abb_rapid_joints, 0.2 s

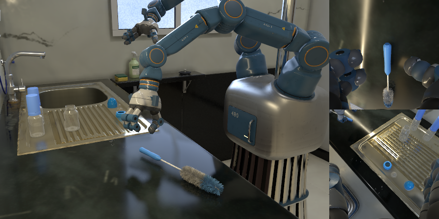R joints 31 10 2 103 46 51 -16, 499 -315 308, 59 55 -59, 69 -72 1, 115, tips 0 -72 116, 15 70 117, -15 70 117. L joints -32 74 -51 63 14 44 23, 665 136 79, 27 26 -93, -89 -29 -34, 49, tips 0 37 109, 16 -35 110, -15 -35 110. Torso joints 192. Camera 950 920 402, -40 -87 -30, -91 42 0
T_ROB_R: MoveAbsJ [31.0,10.2,1.7,103.4,46.4,51.1,-16.0], vmax, fine, tool0;
T_ROB_R: g_MoveTo 114.6;
T_ROB_R: Set_thumb [0.0,-71.6,115.8];
T_ROB_R: Set_index [15.3,70.4,117.4];
T_ROB_R: Set_middle [-15.3,70.4,117.4];
T_ROB_L: MoveAbsJ [-31.6,73.5,-50.6,63.2,14.5,44.3,23.1], vmax, fine, tool0;
T_ROB_L: g_MoveTo 49.3;
T_ROB_L: Set_thumb [0.0,36.7,109.0];
T_ROB_L: Set_index [15.7,-35.0,109.9];
T_ROB_L: Set_middle [-15.2,-35.5,109.9];
Set_torso [192.1];

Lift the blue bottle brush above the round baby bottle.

T_ROB_R: MoveAbsJ [31.0,10.3,1.7,103.3,46.4,51.2,-16.0], vmax, fine, tool0;
T_ROB_L: MoveAbsJ [-31.6,73.6,-50.6,63.3,14.5,44.1,23.1], vmax, fine, tool0;
T_ROB_L: g_MoveTo 49.8;
T_ROB_L: Set_thumb [0.0,37.0,108.4];
T_ROB_L: Set_index [15.7,-35.3,110.0];
T_ROB_L: Set_middle [-15.2,-36.1,109.8];
